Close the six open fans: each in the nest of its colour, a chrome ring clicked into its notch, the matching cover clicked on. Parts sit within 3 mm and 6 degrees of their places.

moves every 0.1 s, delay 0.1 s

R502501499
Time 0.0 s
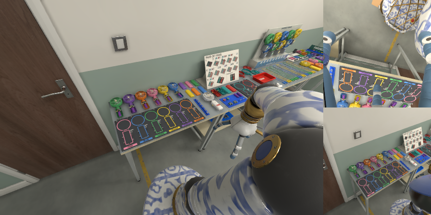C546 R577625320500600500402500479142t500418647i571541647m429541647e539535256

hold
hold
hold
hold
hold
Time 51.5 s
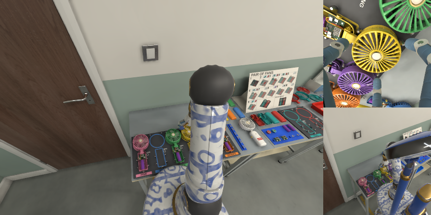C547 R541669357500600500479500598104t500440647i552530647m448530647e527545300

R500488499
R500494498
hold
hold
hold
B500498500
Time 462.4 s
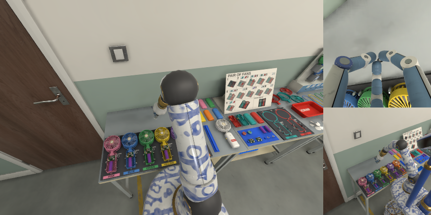C547 R487668386471592527568540439008t500489646i511505647m489506647e510552308

R500501464499482500500
R500501465499482500500
R499501465499482500500
R499502466500482500500
R499501467500482500500
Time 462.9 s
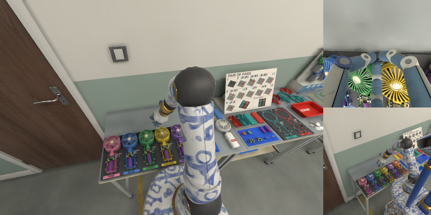C547 R487668367464592516585539465008t500489646i511505647m489506647e518546301

R499501466499482500500
R499501465499482500500
R499501464499482500500
R499501463499482500500
R499501462499482500500
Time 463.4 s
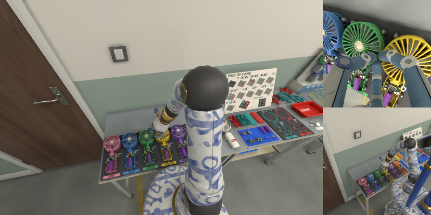C547 R486668348461592503592539495008t500489646i511505647m489506647e521543296

R499504460499482500500
R499507462499484500500
R499511474500490500500
R499513488500496500500
R500509495
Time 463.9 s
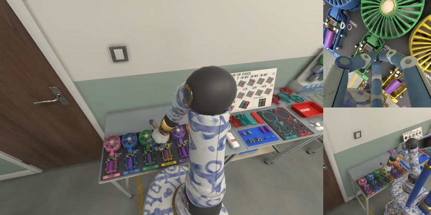C547 R486671330462592493590539519008t500489646i511505647m489506647e522541292

hold
hold
hold
R497504501500501500500
R494506502500502500500
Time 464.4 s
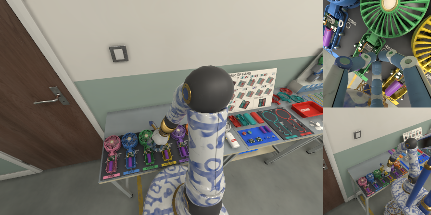C547 R486672330462592492590539519008t500489646i511505647m489506647e522542294

R494506501
R496505499
R498504498
R499503498
R499502498
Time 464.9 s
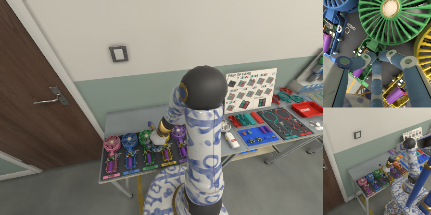C547 R483675331462592493591539517008t500489646i511505647m489506647e521543296

R500502498
hold
hold
R500501499
hold
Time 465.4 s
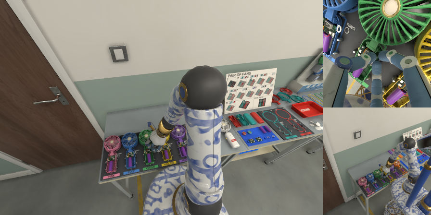C547 R483675331462592493590539517008t500489646i511505647m489506647e521544297

hold
hold
R500501498
R499501498
hold
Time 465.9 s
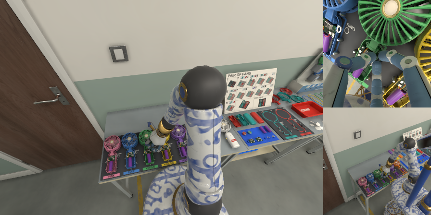C547 R483675331462592493591539517008t500489646i511505647m489506647e521544297

R500501498
hold
hold
hold
hold
Rt500499500i499501499m501500499
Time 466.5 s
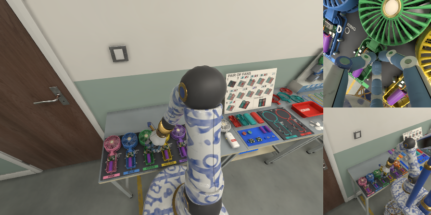C547 R483675331462592493590539517008t500489646i511505647m489506647e521544297

Rt500496501i501502500m499501500
Rt500494501i503503500m497502500
Ri504503500m497503500
Ri503502500m498502500
hold
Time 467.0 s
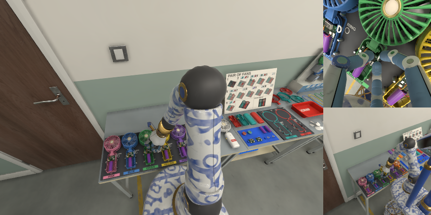C547 R483675331462592493591539517014t500484647i513507646m487507646e521544297

hold
R500500499
R500498499
R501497499
R504496500
R507496502
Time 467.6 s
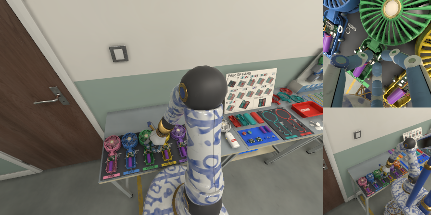C547 R483675331462592493590539518017t500483647i514508646m486508646e521543296

hold
hold
hold
R500500499
R501500499500501499500
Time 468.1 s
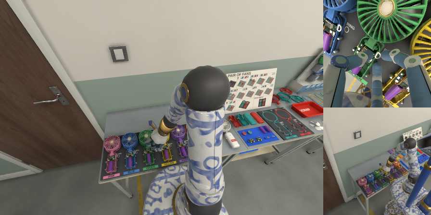C547 R485673332462592493590539517017t500483647i514508646m486508646e521543295

R502500498501500494500
R502500498502499488500
R502500498503499485500
R503501498504499486500
R502503499503499490500
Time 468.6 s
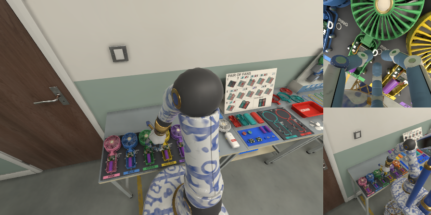C547 R486673331478598495596522519017t500483647i514508646m486508646e516542291

R501505499501500494500
R500506499
R500506499
R501506499
R501506498
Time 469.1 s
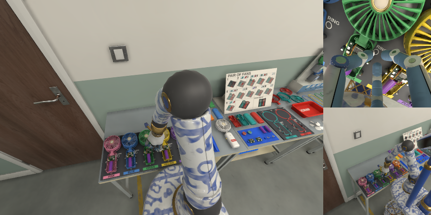C547 R487676332486599497597514520017t500483647i514508646m486508646e511543291

R500506498
R500506498
hold
hold
R501499499t500497501
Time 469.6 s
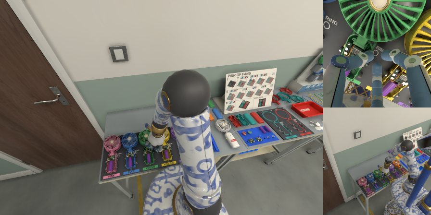C547 R487677332485599497597515520016t500485646i514508646m486508646e511543292

R502493499t500497502
R501489498
R500487498t500497500i503502500m497502500
R499482499t500492499i508504500m492505500
R500478499t500489499i510506500m489506500
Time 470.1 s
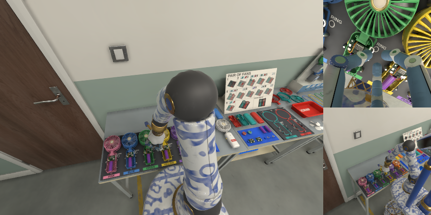C547 R487672331486599497597514520020t500481647i516509646m485509646e513541288

R500480498t500491500
R499487498
R499493499
R500498499
hold
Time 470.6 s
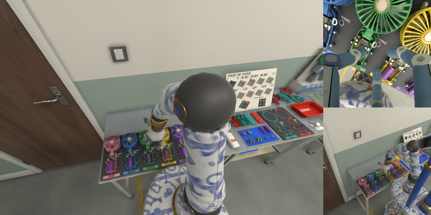C547 R487664331486599497597514520041t500471647i525514646m475514646e516538281

hold
Rt500497501i503501501m498501501
Rt500485504i514508504m487508504
Rt500469504i530517504m470517504
Rt500457500i540523500m460523500
Rt500461496i534520496m465520496
hold
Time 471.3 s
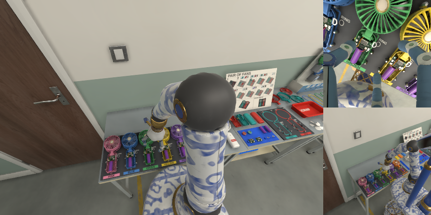C547 R487664331486599497597514520098t500443651i550529651m450529651e516538281

Rt500489497
Rm497502499
hold
hold
hold
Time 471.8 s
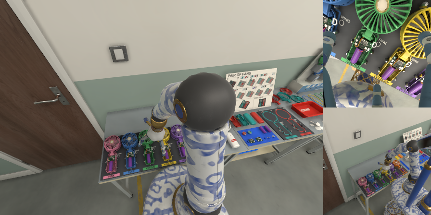C547 R487664331486599497597514520142t500418647i570541646m429541647e516538281

B500498500
B499490500
B498480500
B498469500
B497461500
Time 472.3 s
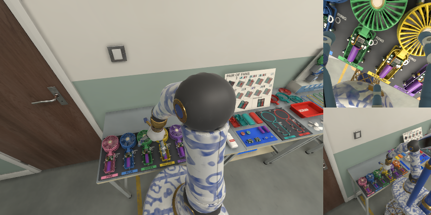C547 R487664331486599497597514520142t500418646i570541646m429541647e517538281

B497454500
B496449500
B496446500
B496446501
B497449501
